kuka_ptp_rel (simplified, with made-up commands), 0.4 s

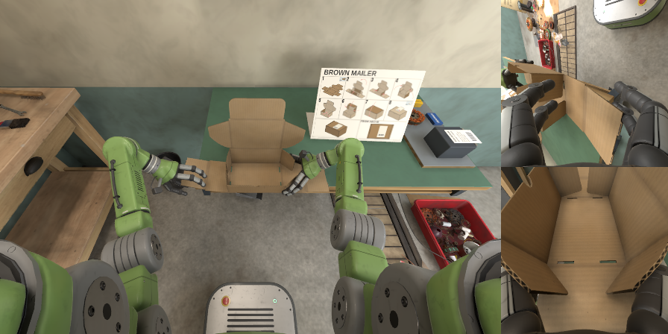R joints 16 5 54 28 95 -125 32, 547 -135 22, 1 79 -62, 100 -1 1, 126, tips 19 -84 139, 18 89 139, -18 81 142, -18 -74 144. L joints 23 -12 74 38 100 -148 -41, 482 210 59, 0 -64 -76, 0 76 -64, 88, tips 18 52 146, 18 -52 147, -18 -52 147, -18 53 147. Torso joints 661. Base. Head 0 54. Camera 106 0 698, 58 0 -81, 0 -100 0

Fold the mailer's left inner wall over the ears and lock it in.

R: PTP_REL {A1 -0.01, A2 -0.02, A3 -0.01, A4 0.09, A5 0.03, A6 -0.04, A7 0.07}
L: PTP_REL {A1 -2.01, A2 -0.16, A3 11.90, A4 -8.11, A5 7.88, A6 -3.87, A7 9.07}
